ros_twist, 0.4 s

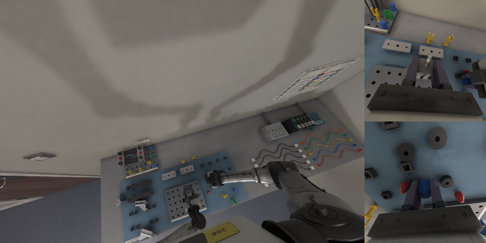R 158 -214 43, -1 0 -100, -100 2 0, 23. L 155 -36 141, 88 -1 -47, -1 -100 0, 30. Base. Camera 218 -19 1009, 41 -13 -90, -30 -95 0

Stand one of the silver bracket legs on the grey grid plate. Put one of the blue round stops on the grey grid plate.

right_twist: {linear: {x: 0.000, y: 0.000, z: 0.000}, angular: {x: 0.00, y: 0.00, z: 0.00}}
right_gripper: {position: 0.000}
left_twist: {linear: {x: 0.000, y: -0.003, z: -0.050}, angular: {x: 0.00, y: 0.00, z: 0.00}}
left_gripper: {position: 0.000}
cmd_vel: {linear: {x: 0.000, y: 0.000}, angular: {z: 0.000}}
